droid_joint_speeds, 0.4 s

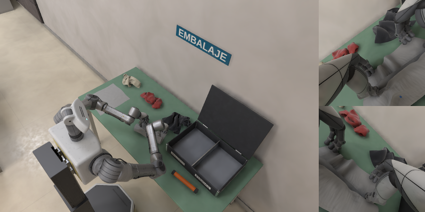R joints 42 17 -52 83 24 -72 43, 674 -20 20, -13 -4 -99, 95 29 -13, 40, tips 14 24 134, 25 82 135, 7 78 135, -11 79 131. L joints 44 41 -70 102 26 -75 83, 628 153 20, -13 -2 -99, -98 -13 13, 40, tips 14 -24 134, 25 -81 135, 7 -79 135, -11 -78 131. Torso joints 791. Base. Camera -128 -791 1603, 47 47 -75, 73 -69 2

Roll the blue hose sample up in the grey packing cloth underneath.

[-0.03, 0.02, 0.00, 0.05, -0.01, -0.02, 0.01, 0.49, -0.002, -0.013, 0.000, -0.001, 0.010, 0.000, 0.000, 0.011, 0.000, 0.000, 0.011, 0.000, -0.02, 0.00, 0.00, 0.04, -0.02, -0.02, 0.02, 0.50, -0.002, 0.011, 0.000, -0.001, -0.011, -0.002, 0.002, -0.008, 0.000, 0.000, -0.011, 0.000, 0.000, 0.000, 0.000, 0.000]
